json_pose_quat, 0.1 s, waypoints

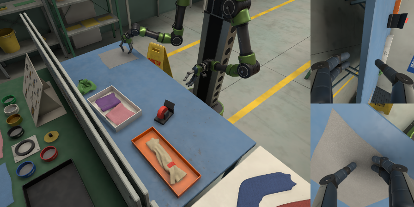R 443 -525 26, 12 -15 -98, -62 76 -20, 35, tips 0 -22 146, 12 31 148, -12 28 148. L 302 115 5, 87 0 -50, 50 0 87, 59, tips 0 39 145, 12 -38 147, -12 -37 147. Base. Camera 1140 889 944, -40 -57 -72, -80 60 -3
{"right": {"position": [0.443, -0.525, 0.026], "rotation": [0.033, -0.336, 0.937, -0.093], "gripper": 0.035, "thumb": [0.000, -0.022, 0.146], "index": [0.012, 0.031, 0.148], "middle": [-0.012, 0.028, 0.148]}, "left": {"position": [0.302, 0.115, 0.005], "rotation": [0.352, 0.611, 0.614, 0.354], "gripper": 0.059, "thumb": [0.000, 0.039, 0.145], "index": [0.012, -0.038, 0.147], "middle": [-0.012, -0.037, 0.147]}, "base": [0.000, 0.000, 0.000]}

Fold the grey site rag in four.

{"right": {"position": [0.453, -0.517, 0.036], "rotation": [0.033, -0.332, 0.938, -0.098], "gripper": 0.042, "thumb": [0.000, -0.027, 0.146], "index": [0.012, 0.034, 0.148], "middle": [-0.012, 0.028, 0.147]}, "left": {"rotation": [0.352, 0.614, 0.613, 0.353], "thumb": [0.000, 0.039, 0.146]}}
